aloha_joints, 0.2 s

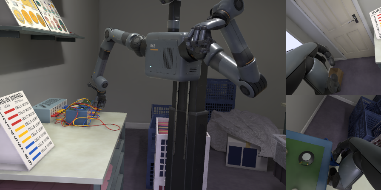R joints 38 109 -126 85 -97 16 -27, 65 -702 854, 30 -9 -95, -80 -57 -20, 6, tips 18 31 107, 25 62 109, 6 44 74, -13 40 66. L joints -7 56 56 136 81 -99 13, 392 440 1297, 20 -2 -98, -97 11 -20, 10, tips 18 -28 107, 26 -65 109, 6 -44 75, -13 -40 67. Torso joints 769. Base. Camera 1237 1108 1307, -66 -74 -16, -75 66 4
[-0.123, 0.986, 0.981, 2.379, 1.410, -1.727, 0.220, 0.11, 0.018, -0.028, 0.107, 0.026, -0.065, 0.109, 0.006, -0.044, 0.075, -0.013, -0.040, 0.067, 0.667, 1.902, -2.202, 1.486, -1.696, 0.283, -0.464, 0.06, 0.018, 0.031, 0.107, 0.025, 0.062, 0.109, 0.006, 0.044, 0.074, -0.013, 0.040, 0.066, 0.769, 0.000, 0.000, 0.000]

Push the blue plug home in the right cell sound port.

[-0.122, 0.988, 0.979, 2.378, 1.409, -1.726, 0.221, 0.11, 0.017, -0.028, 0.107, 0.025, -0.065, 0.108, 0.006, -0.044, 0.074, -0.013, -0.040, 0.066, 0.669, 1.918, -2.198, 1.496, -1.690, 0.287, -0.481, 0.06, 0.017, 0.031, 0.107, 0.025, 0.061, 0.108, 0.006, 0.044, 0.075, -0.013, 0.041, 0.066, 0.769, 0.000, 0.000, 0.000]
